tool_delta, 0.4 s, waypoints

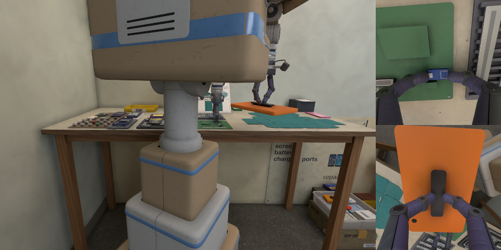R 289 91 741, 0 100 0, -87 0 -50, 10, tips 0 -13 144, 0 14 145. L 142 226 951, 0 100 0, 2 0 100, 29, tips 0 23 130, 0 -22 131. Base. Camera 1029, 0 25 97, 100 -1 0

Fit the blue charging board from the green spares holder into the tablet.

R500500500500500500490t500536475i500451458 L500500499500500500484t500494497i500509496
